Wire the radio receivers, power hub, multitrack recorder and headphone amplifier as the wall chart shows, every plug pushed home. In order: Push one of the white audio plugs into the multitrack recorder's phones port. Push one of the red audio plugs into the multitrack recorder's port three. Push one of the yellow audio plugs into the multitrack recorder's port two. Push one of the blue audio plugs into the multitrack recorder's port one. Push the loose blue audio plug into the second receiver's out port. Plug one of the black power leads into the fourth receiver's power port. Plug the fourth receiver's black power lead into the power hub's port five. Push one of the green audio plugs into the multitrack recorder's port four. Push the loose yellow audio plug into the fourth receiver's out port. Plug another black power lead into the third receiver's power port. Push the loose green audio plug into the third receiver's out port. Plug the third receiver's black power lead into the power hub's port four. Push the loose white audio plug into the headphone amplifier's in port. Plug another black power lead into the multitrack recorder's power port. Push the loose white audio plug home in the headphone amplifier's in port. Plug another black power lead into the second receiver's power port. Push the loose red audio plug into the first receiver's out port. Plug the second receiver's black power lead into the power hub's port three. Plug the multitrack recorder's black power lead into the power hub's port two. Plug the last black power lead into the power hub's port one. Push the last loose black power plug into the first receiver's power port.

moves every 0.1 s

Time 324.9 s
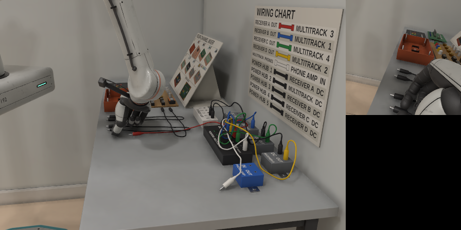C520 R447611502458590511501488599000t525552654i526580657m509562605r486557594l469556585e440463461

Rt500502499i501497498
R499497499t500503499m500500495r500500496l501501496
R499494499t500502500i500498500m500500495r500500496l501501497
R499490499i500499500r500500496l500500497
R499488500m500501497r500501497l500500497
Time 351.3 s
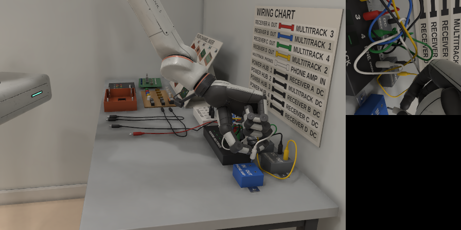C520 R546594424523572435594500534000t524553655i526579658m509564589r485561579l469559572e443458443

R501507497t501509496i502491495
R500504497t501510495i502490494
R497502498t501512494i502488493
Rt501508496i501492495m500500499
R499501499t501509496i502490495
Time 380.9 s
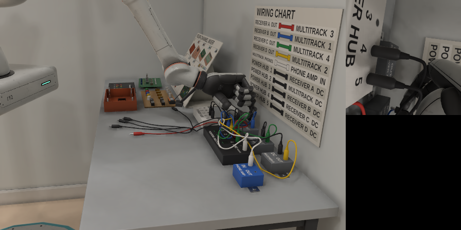C520 R561597496561550439573494568000t523553655i527578658m509564589r486561579l469560572e443476491

Ri502488493
R500500499t502508496i501491495
hold
R499499499
hold
hold
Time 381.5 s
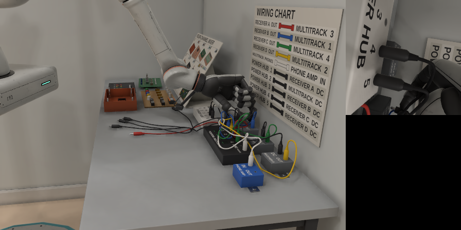C520 R561597496562548438573493568000t523553655i526578658m509564589r486561579l469560572e443478491

R498499499499501500500
R498499499498501500500
R498501500
R499503500
R500503499
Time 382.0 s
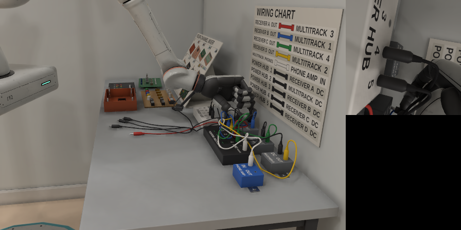C520 R561598496561547437574494567000t523553655i526578658m509564589r486561579l469560572e444479492

R501501498
R501501498t502510496i502490495
R501501498t502511495i502489494
R499501499500500500500t502513494i502487493
R497501499t503514493i502486492
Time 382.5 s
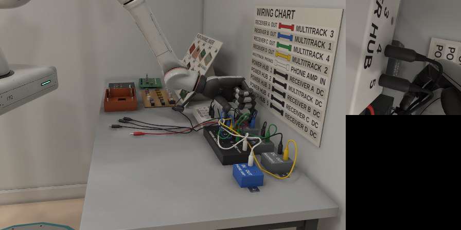C520 R562598496561547437574495567000t523553655i527578658m509564589r486561579l469560572e444479492

Rt503516492i503485491
Ri503484490
hold
R498501500t503516492
hold
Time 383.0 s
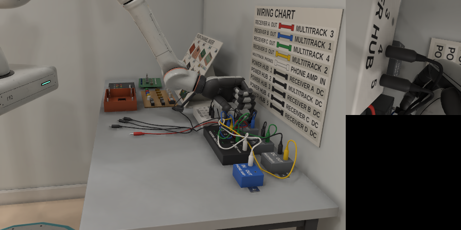C520 R561598496561547437574495567000t523553655i526578658m509564589r486561579l469560572e444479492

hold
R498501500498500498500
R497501501496500496500
R497501502495501495500
R497501502494501495500
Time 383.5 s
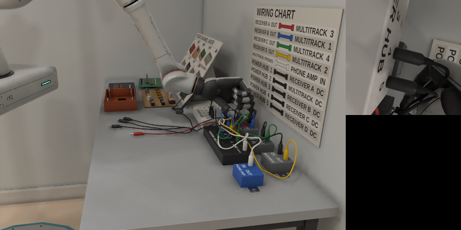C520 R561598496563543435574494567000t523553655i526578658m509564589r486561579l469560572e444482493

R497502502495500496500
R497502501496500496500
hold
R497502501
hold
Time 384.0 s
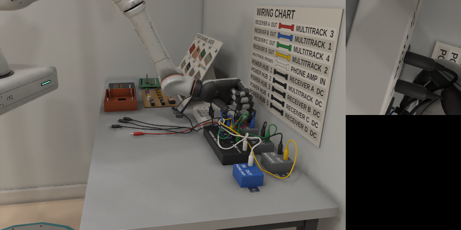C520 R561598496564536432574495567000t523553655i526578658m509564589r486561579l469560572e444484495

hold
R497502501
R496503501
R496503502
R495503502
